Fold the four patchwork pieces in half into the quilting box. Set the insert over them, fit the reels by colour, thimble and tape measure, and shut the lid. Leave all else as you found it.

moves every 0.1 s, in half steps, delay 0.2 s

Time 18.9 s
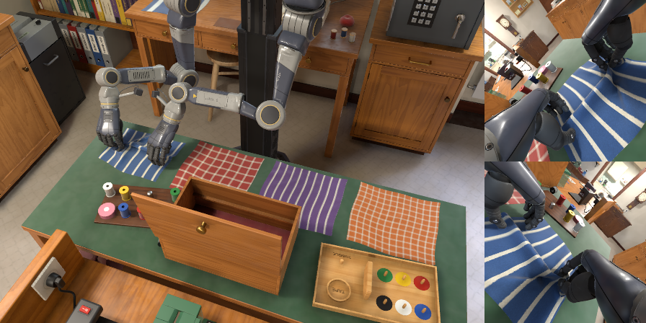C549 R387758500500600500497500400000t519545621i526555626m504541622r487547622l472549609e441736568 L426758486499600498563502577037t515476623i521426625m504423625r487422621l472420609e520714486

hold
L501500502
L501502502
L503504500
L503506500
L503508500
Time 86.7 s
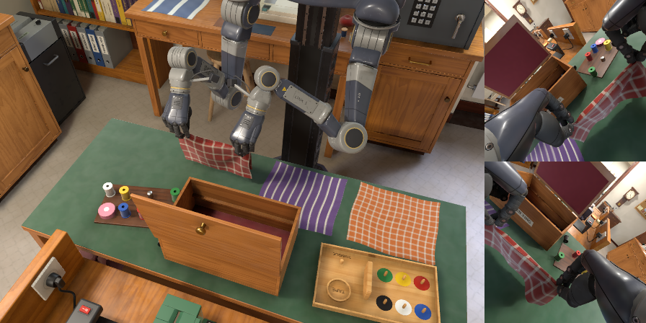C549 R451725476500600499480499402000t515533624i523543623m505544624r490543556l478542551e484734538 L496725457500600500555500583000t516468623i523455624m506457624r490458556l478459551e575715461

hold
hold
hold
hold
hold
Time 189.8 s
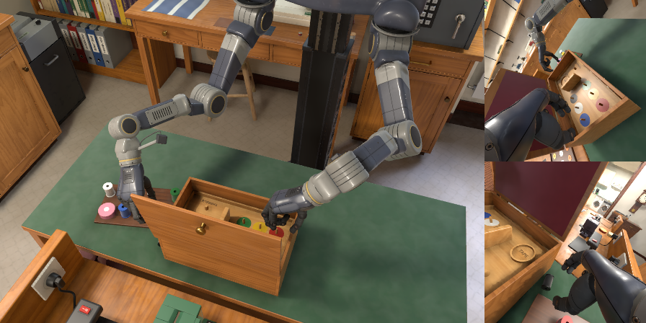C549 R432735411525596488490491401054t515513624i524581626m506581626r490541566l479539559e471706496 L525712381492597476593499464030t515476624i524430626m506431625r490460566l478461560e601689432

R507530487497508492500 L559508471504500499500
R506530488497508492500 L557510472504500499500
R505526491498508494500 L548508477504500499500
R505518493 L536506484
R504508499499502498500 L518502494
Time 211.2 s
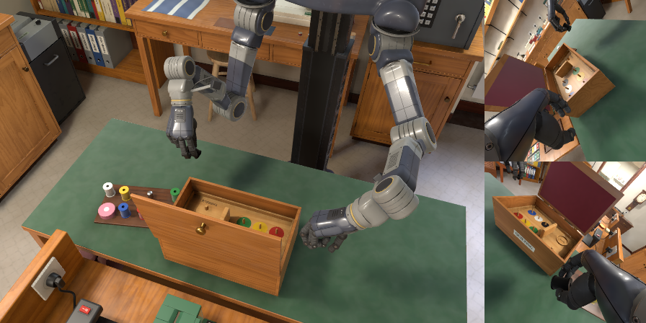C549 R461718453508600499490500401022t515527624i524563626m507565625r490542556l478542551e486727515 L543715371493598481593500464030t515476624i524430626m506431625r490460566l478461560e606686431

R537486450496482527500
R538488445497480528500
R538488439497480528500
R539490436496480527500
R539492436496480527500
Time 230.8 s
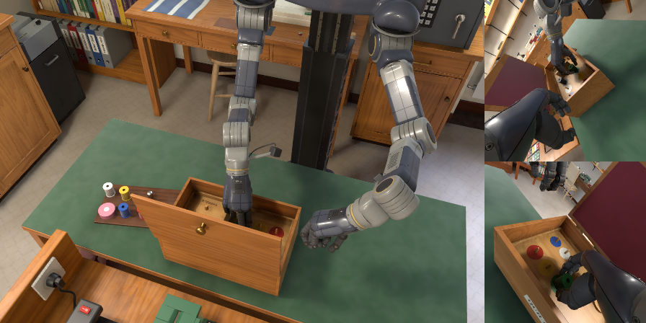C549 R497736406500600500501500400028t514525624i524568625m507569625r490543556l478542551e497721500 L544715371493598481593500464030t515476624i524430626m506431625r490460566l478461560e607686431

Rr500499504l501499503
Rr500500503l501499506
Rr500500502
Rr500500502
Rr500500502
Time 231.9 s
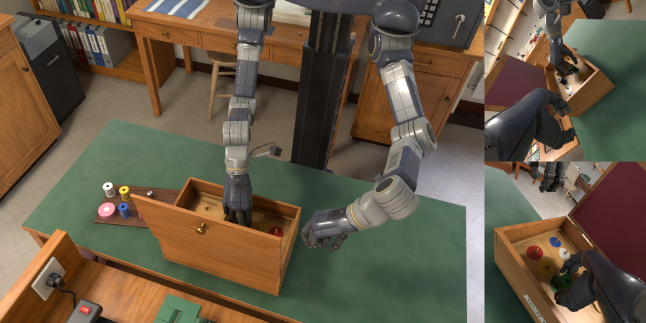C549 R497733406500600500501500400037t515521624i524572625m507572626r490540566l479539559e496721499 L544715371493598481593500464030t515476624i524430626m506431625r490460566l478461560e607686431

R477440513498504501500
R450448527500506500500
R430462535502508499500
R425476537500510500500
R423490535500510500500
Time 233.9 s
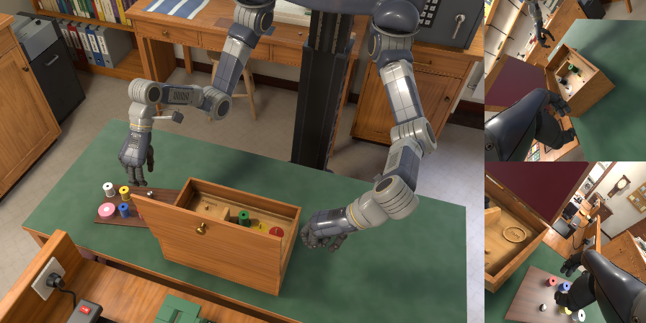C549 R425721433500600500467500405037t515521624i524572625m507572626r490540566l479539559e474715504 L543715371493598481593500464030t515476624i524430626m506431625r490460566l478461560e607686431

R425522534500508500500
R428524532501508502500
R434526529501508502500
R437528527498510501500
R443534522498510501500
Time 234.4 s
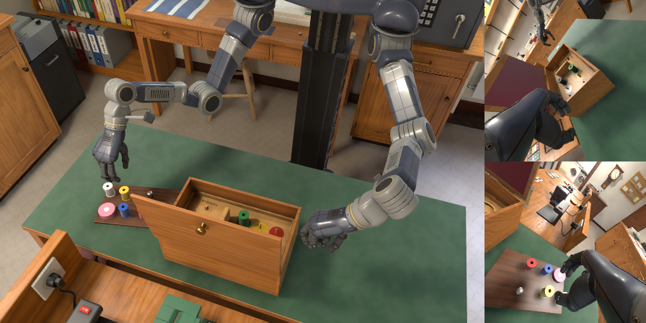C549 R402728442500600501460501408037t515521624i524572625m507572626r490540566l479539559e465712508 L543715371493598481593500464030t515476624i524430626m506431625r490460566l478461560e607686431

R452542517498508501500
R463544511500506503500
R474540505501504502500
R487528503500504500500
R497512502
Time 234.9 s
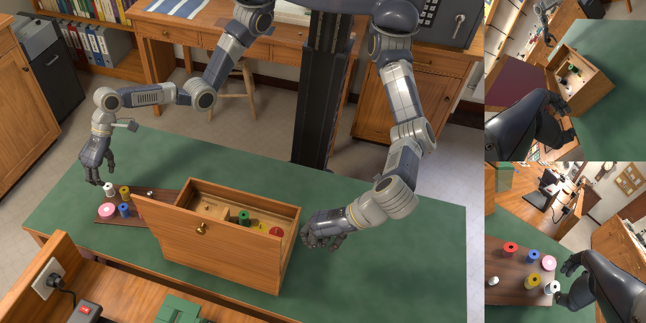C549 R390739446500600500454500411037t515521624i524572625m507572626r490540566l479539559e462710510 L543715371493598481593500464030t515476624i524430626m506431625r490460566l478461560e607686431

hold
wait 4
R503498500
hold
hold
hold
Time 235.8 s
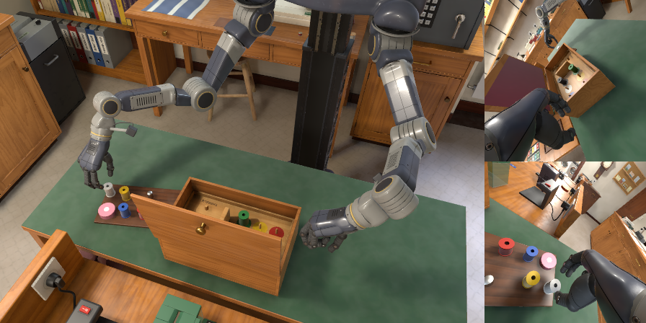C549 R390741446500600500453500412037t515521624i524572625m507572626r490540566l479539559e462711510 L543715371493598481593500464030t515476624i524430626m506431625r490460566l478461560e607686431

R501502502t500497500i500503501m500503500
R501510502
R504518502
R504522502
R504524502
R502524503
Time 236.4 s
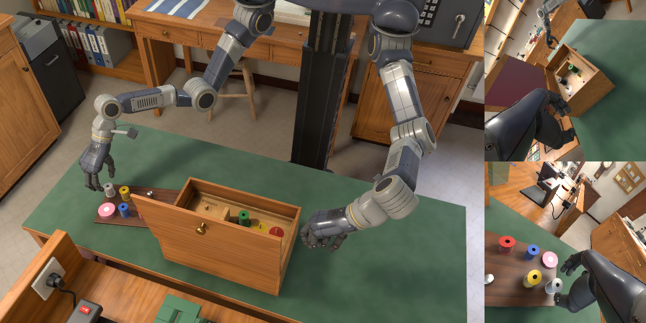C549 R390745446500600500453500412042t515518624i524575626m507575626r490540566l479539559e463712511 L543715371493598481593500464030t515476624i524430626m506431625r490460566l478461560e607686431

R502522503
R502522503
R503518500
R504514502
hold
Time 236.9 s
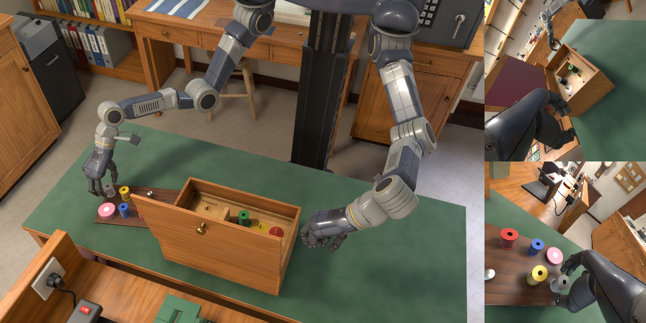C549 R390751446500600500453500412042t515518624i524575626m507575626r490540566l479539559e464713511 L543715371493598481593500464030t515476624i524430626m506431625r490460566l478461560e607686431

R501500502
hold
hold
Rt500505500i500494500m500495500
Rt500513500i500486500m500487500
Ri500486500
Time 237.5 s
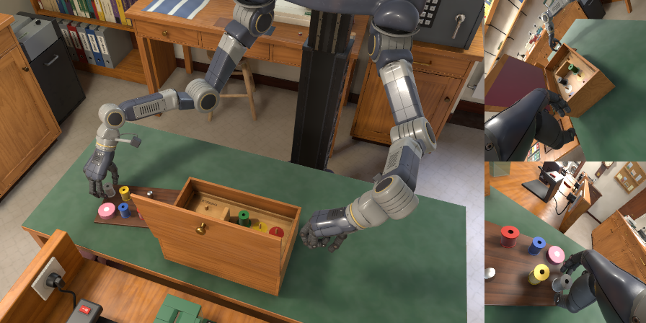C549 R390752446500600500453500412042t515518624i524575626m507575626r490540566l479539559e464714511 L543715371493598481593500464030t515476624i524430626m506431625r490460566l478461560e607686431

Rt500510500i499492500m500494500
Rt500502499i499497499m499498499
Rt501507498i499496498m499496498r500500499l500501499
Rt501510496i499494497m499494497r500500497l500500497
Rt501511497i499495498m500495498l501500497
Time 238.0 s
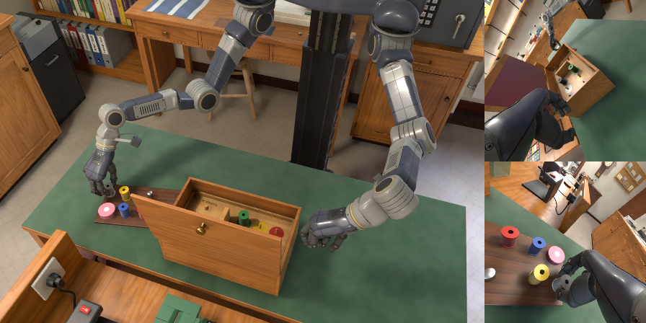C549 R390752446500600500453500412023t515526625i524563626m506565626r490540566l479539559e464714511 L543715371493598481593500464030t515476624i524430626m506431625r490460566l478461560e607686431

Rt501511497i499494499m500494498r500500497l501500497
Rr500500497l501501497
hold
Rr500500497l500500498
Rr500500497l500500498
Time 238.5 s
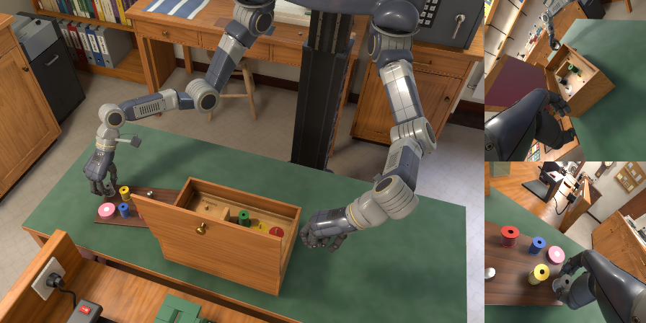C549 R390752446500600500453500412022t515527624i524562626m506565625r490540561l479540555e464714512 L543715371493598481593500464030t515476624i524430626m506431625r490460566l478461560e607686431

hold
hold
R501478502r500501498l500501499
R501456502
R501436502
R506426501r499501499l500501499
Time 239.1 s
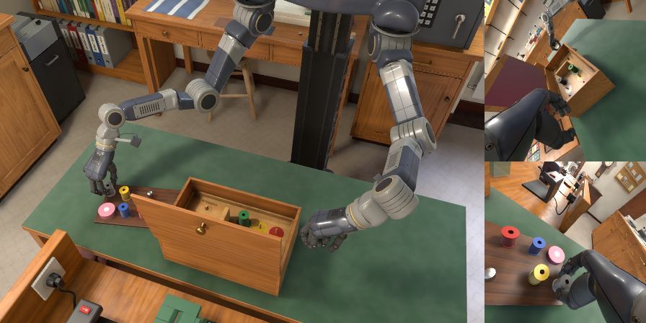C549 R390751446500600500453500412022t515527624i524562626m506565625r490540558l479540552e464713511 L543715371493598481593500464030t515476624i524430626m506431625r490460566l478461560e607686431

R518426494500496500500
R532436485500494500500
R550442473500492500500r500502499
R567448465500492500500
R577456459500492500500
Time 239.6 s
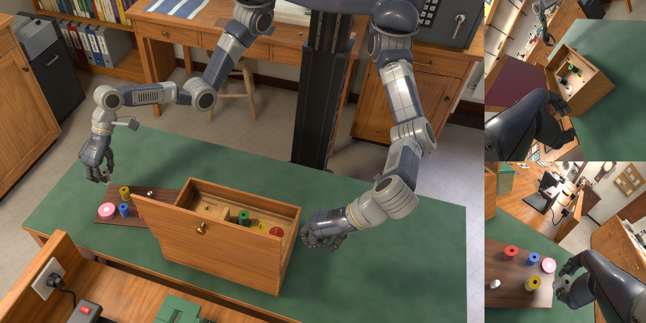C549 R393733444500600500455500411022t515527624i524562626m506565625r490541556l478541551e463710509 L543715371493598481593500464030t515476624i524430626m506431625r490460566l478461560e607686431

R579462461502492499500
R575468463502494499500t500513497i499493498m500494498
R571474464500494500500t501515497m500493498
R573478463499494498500t501513497m500494498
R575478463499494498500t501511497i499495498
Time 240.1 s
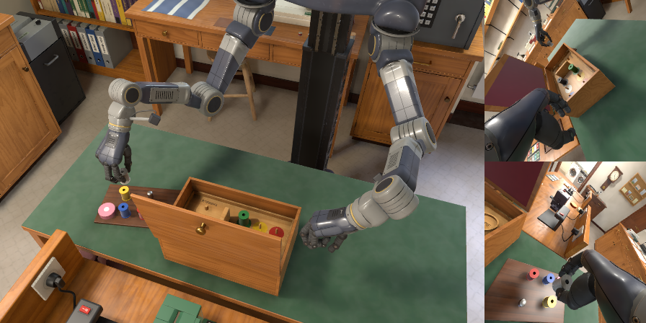C549 R415721433499600500461500408021t514527624i524562626m506565625r490543556l478541551e469711503 L543715371493598481593500464030t515476624i524430626m506431625r490460566l478461560e607686431

R575482463500494500500m500494498
R575484463500494500500
R575488463500492500500
R575490463500490500500
R574492462500490500500
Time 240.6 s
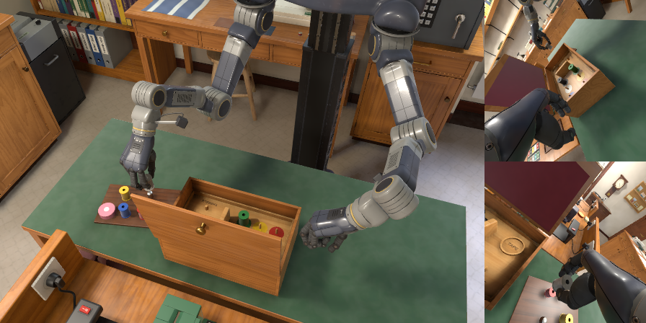C549 R433717423499600500466500406021t514527624i524562625m506565626r490543556l478541551e475712499 L544715371493598481593500464030t515476624i524430626m506431625r490460566l478461560e607686431

R574492462500488500500
R574494462499486498500
R576494460499486498500
R576494460500486500500
R576494460500486500500
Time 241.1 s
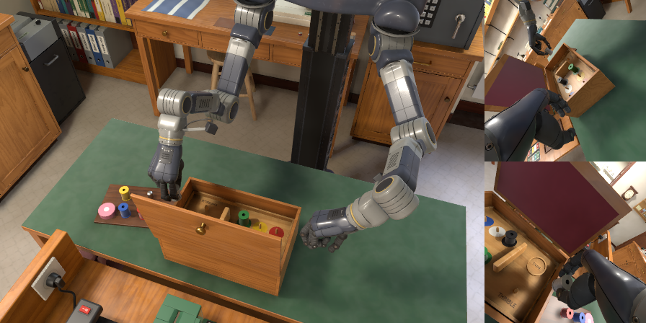C549 R455715411500600500478500403021t514527624i524562625m507565626r490543556l478541551e483710493 L544715371493598481593500464030t515476624i524430626m506431625r490460566l478461560e607686431

R575496459499486498500
R575494459499486498500
R573496460500486500500
R570496460500486500500t502511498
R569496461500488500500
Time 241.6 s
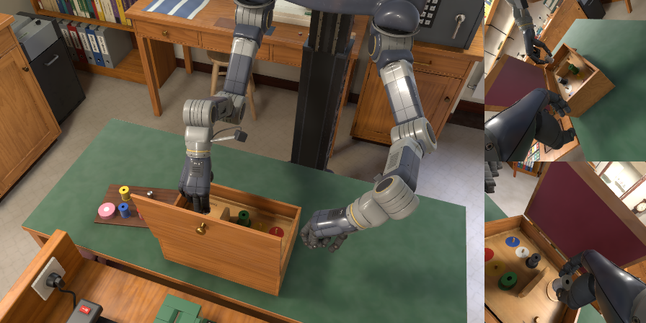C549 R476714399500600500491500400021t514527624i524562625m507565626r490543556l478541551e489706487 L544715371493598481593500464030t515476624i524430626m506431625r490460566l478461560e607686431

R567498459497488500500
R568510457497488500500
R566522455500488500500
R554540465500492500500t502513496i499494498m499493497
R535554477497494500500t502515496i499493498
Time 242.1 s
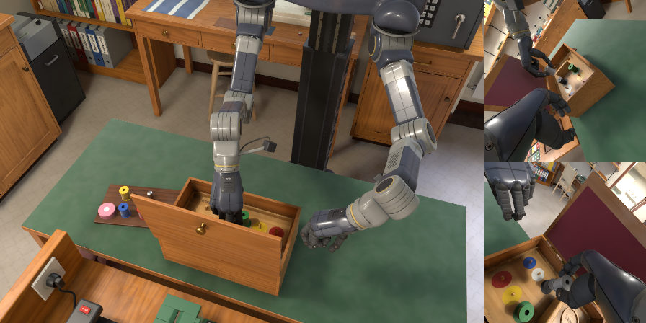C549 R493714388500600500502500400021t515527624i524562625m507565626r490543556l478541551e494701482 L544715371493598481593500464030t515476624i524430626m506431625r490460566l478461560e607686431

R517554492t502516496m500492497
R506544501t502515496
R500526503500500500500t501513497m500493498
R500508503t501511497i499495499m499494498
hold
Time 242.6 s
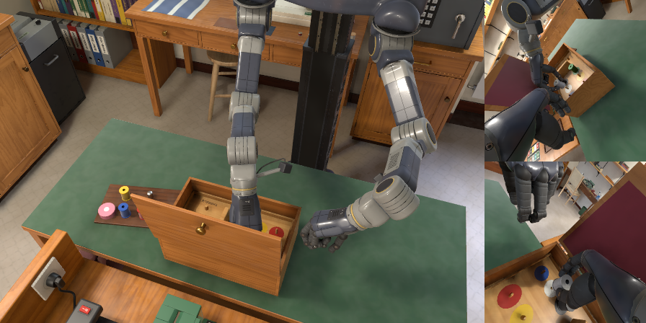C549 R502728382500600500507500400021t515528624i524562625m507565625r490543556l478541551e498702482 L544715371493598481593500464030t515476624i524430626m506431625r490460566l478461560e607686431

Rm500494498
hold
hold
R497498505
R495498507
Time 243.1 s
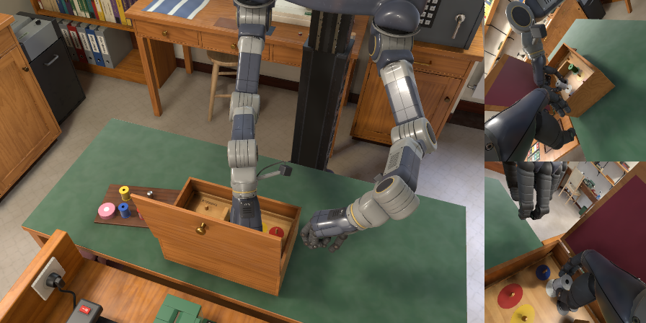C549 R502728382500600500507500400021t515528624i524562626m506565626r490543556l478541551e499702482 L544715371493598481593500464030t515476624i524430626m506431625r490460566l478461560e607686431

hold
hold
hold
R498500501
R498502501
R498502501
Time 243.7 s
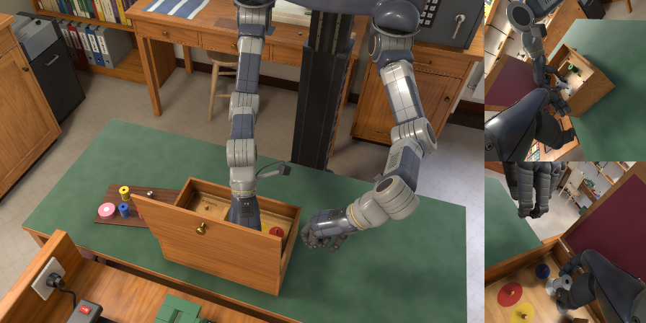C549 R502728383500600500507500400021t515528624i524562626m506565626r490543556l478541551e498702482 L544715371493598481593500464030t515476624i524430626m506431625r490460566l478461560e607686431

R497502502
R497504502
R498506504
R500506503
R500506503
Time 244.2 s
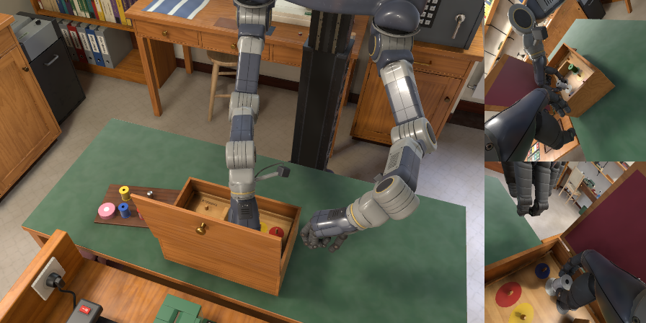C549 R501730382500600500507500400021t515528624i524562626m506565626r490543556l478541551e498702482 L544715371493598481593500464030t515476624i524430626m506431625r490460566l478461560e607686431

R500508503
R500508503
R500506503
R500506503
R500508503
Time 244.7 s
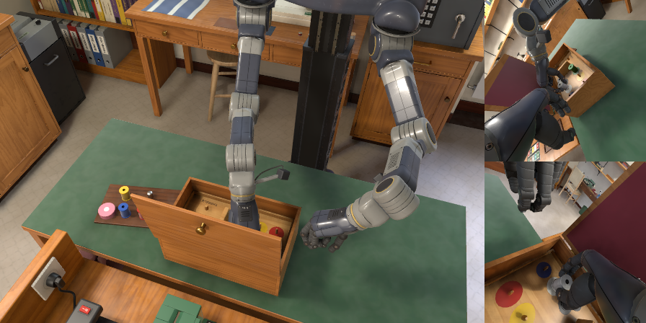C549 R501732382500600500507500400021t515528624i524562626m506565626r490543556l478541551e498703483 L544715371493598481593500464030t515476624i524430626m506431625r490460566l478461560e607686431

R500508503
R498506504
R498506504
R500508503
R500508503
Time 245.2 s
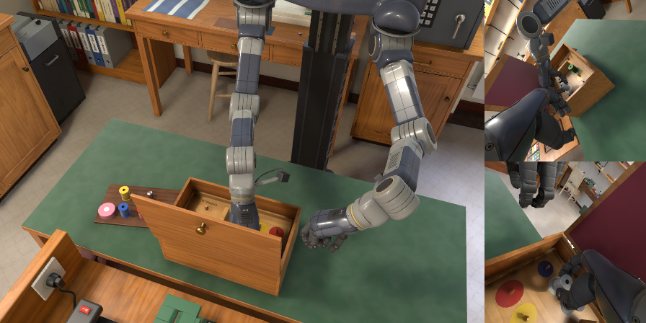C549 R501735382500600500507500400021t515528624i524562626m506565626r490543556l478541551e498704483 L544715371493598481593500464030t515476624i524430626m506431625r490460566l478461560e607686431

R500506503
hold
Rt501513497i499494498m500493497
Rt501515496i499493498m500492497
hold
R500498503500500500500
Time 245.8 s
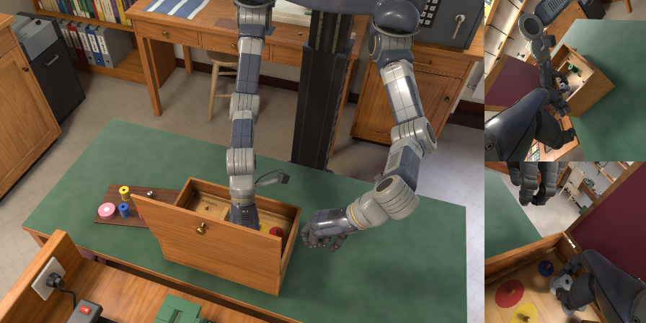C549 R501736382500600500507500400021t515527624i524562626m507565625r490543556l478541551e498704483 L544715371493598481593500464030t515476624i524430626m506431625r490460566l478461560e607686431

hold
Rm499492497
hold
Rt501510498i499496499m499495498
Rt500502500i500499500m500499500
Rt500499500i500501500m501501500
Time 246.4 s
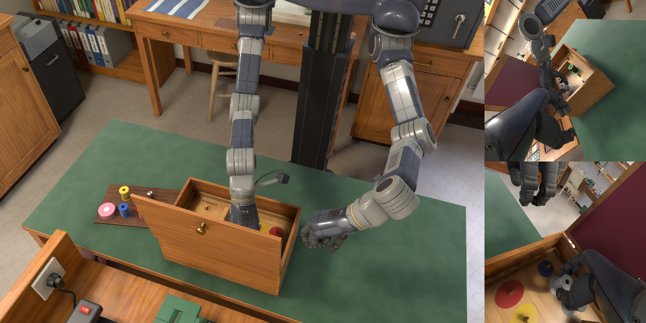C549 R501735382500600500507500400021t514528624i524562626m506565625r490543556l478541551e498704483 L544715371493598481593500464030t515476624i524430626m506431625r490460566l478461560e607686431

Rt500498500i500502500m501502500
Rt500497500i500504500m501504500
Rt500495500i500507500m500505500r500499501l500500501
Ri500508500m499505500r500498504l500499503
Rt501499500i499505500m499505500r500497505
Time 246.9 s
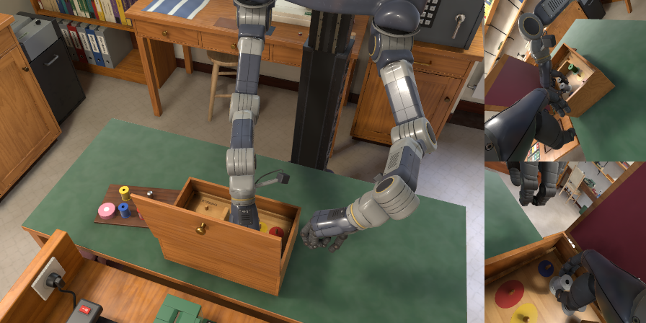C549 R501736382500600500507500400027t514524624i524565626m507568626r490543556l478541551e498704483 L544715371493598481593500464030t515476624i524430626m506431625r490460566l478461560e607686431

Rm499505500r500499506l501498506
Rl500500504
Rr500500502l500500503
Rm499505500r500500502l500500502
Rr500500502
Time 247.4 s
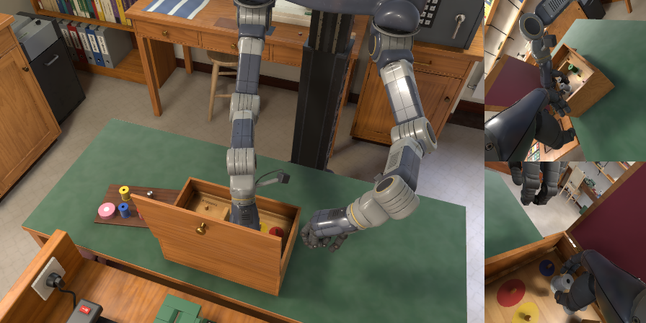C549 R501736383499600500507500400034t515522624i523571626m506570625r490541563l478540557e498705484 L544715371493598481593500464030t515476624i524430626m506431625r490460566l478461560e607686431

Rr500500502
R496496498r500500502l501500501
R496490498m500505501
R495474497
R493456498
R492442503500502500500m500502500l500499500
R486438514500504500500m500498500
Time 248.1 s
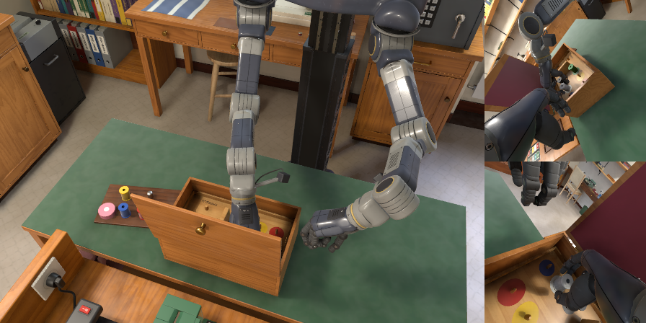C549 R501734382499600500507500400035t515522624i523571626m506573625r490540566l479540559e498704483 L544715371493598481593500464030t515476624i524430626m506431625r490460566l478461560e606686431

R463444534500506500500m500497500
R444456552500508500500m500497500
R432474556502508499500
R430488553502508499500
R430496547502510499500
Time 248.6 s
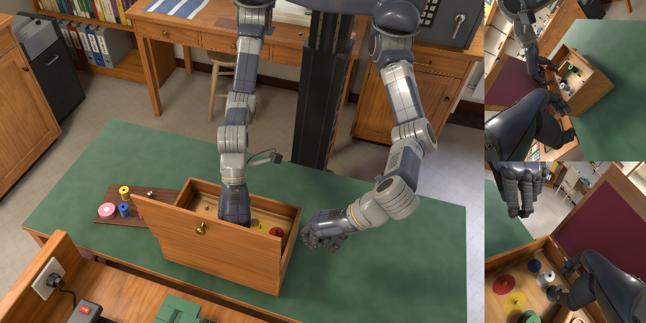C549 R494720388499600499503499400035t515522624i523571626m506572626r490540566l479539559e495704484 L544715371493598481593500464030t515476624i524430626m506431625r490460566l478461560e607686431

R432498546500510500500
R431500545500508500500
R428502544500508500500
R427500543502510499500
R428500544503510500500
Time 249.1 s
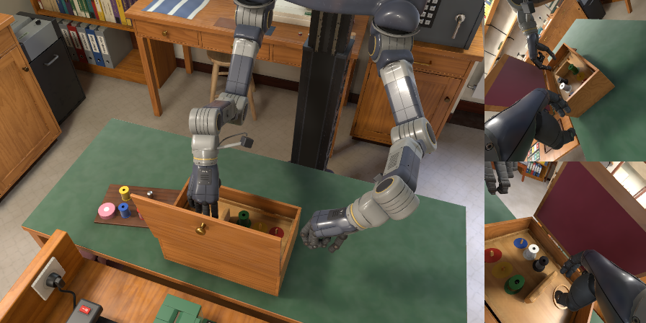C549 R473719401500600499493499400034t515522624i523571626m506572626r490540566l479539559e487710491 L544715371493598481593500464030t515476624i524430626m506431625r490460566l478461560e607686431

R427500543501510502500
R427500543500508500500
R428500544500508500500
R428500544500510500500
R431502545500510500500
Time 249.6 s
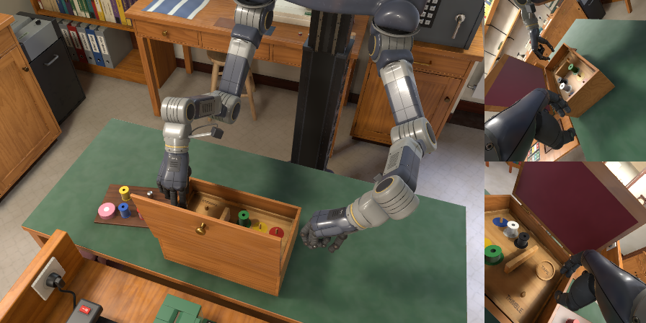C549 R453719413500600500485500401034t515522624i523571626m506572626r490540566l479539559e480712496 L544715371493598481593500464030t515476624i524430626m506431625r490460566l478461560e607686431

R431502545500510500500
R432506546500510500500
R432512549500510500500
R430520550501510502500
R429524552500510500500
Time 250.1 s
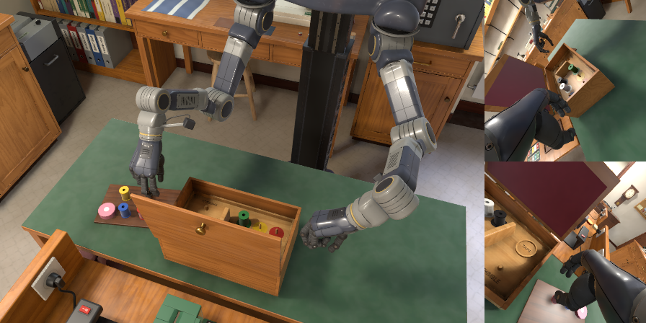C549 R435720423500600500476500403034t515522624i523571626m506572626r490540566l479539559e475713500 L544715371493598481593500464030t515476624i524430626m506431625r490460566l478461560e607686431

R432528549500510500500
R435530547500510500500
R440536543500512500500
R446540538501512502500
R453546527501510502500
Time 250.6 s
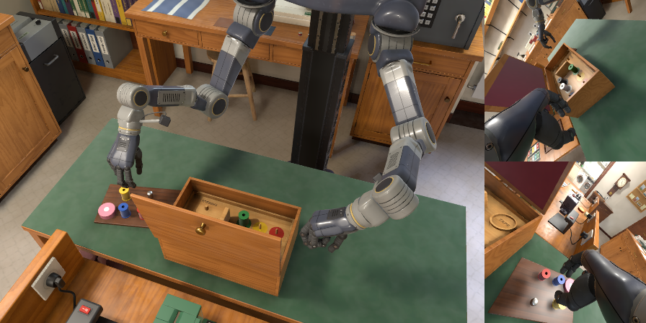C549 R416727436500600500467500405034t515522624i523571626m506572626r490540566l479539559e471715506 L543715371493598481593500464030t515476624i524430626m506431625r490460566l478461560e607686431

R459546519498508501500
R470544511498506501500
R482536504
R493518501
hold
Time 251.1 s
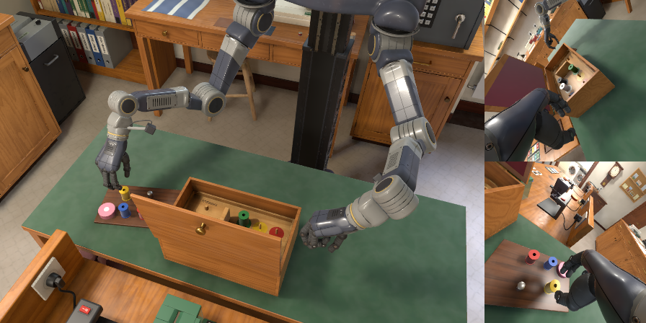C549 R404739442500600500459500409034t515522624i523571626m506572626r490540566l479539559e469717510 L543715371493598481593500464030t515476624i524430626m506431625r490460566l478461560e607686431

hold
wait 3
R504498502
R506498501
hold
hold
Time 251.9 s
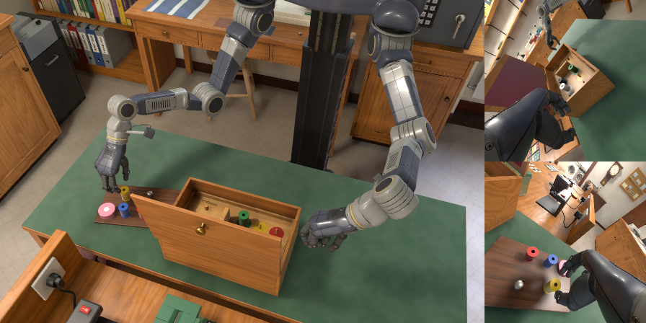C549 R403742442500600500459500409034t515522624i523571626m506572626r490540566l479539559e469717511 L543715371493598481593500464030t515476624i524430626m506431625r490460566l478461560e607686431

hold
R501504502t500495500i500504500m500504500
R501510502
R501516502t500496500
R502520503500502500500
R502522503
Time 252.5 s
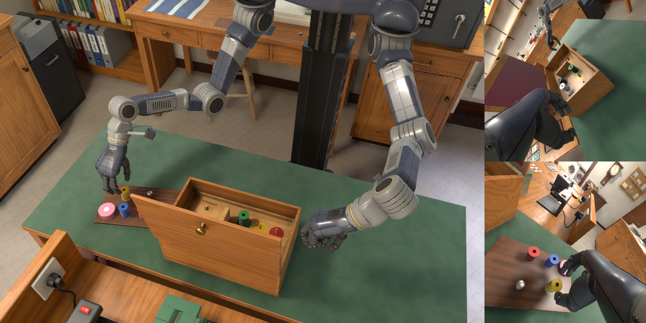C549 R403744442500600500459500409042t515519624i523575626m506575626r490540566l479539559e470717511 L543715371493598481593500464030t515476624i524430626m506431625r490460566l478461560e607686431

R504522502
R503522500
R502522503
R502518503
R501512502
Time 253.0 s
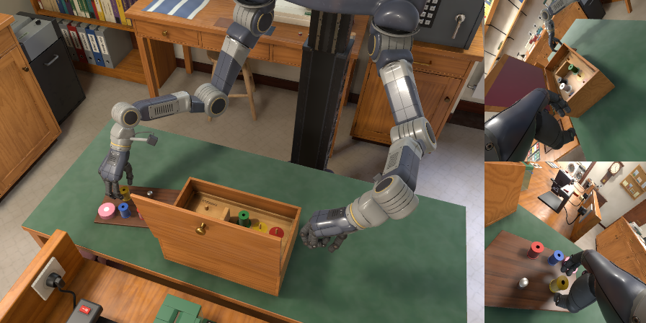C549 R404750442500600500458500409043t515518624i523575626m506576626r490540566l479539559e471719512 L543715371493598481593500464030t515476624i524430626m506431625r490460566l478461560e607686431

hold
R501500502
hold
hold
Rt500510500i500490500m500491500
Rt500513500i500486500m500487500
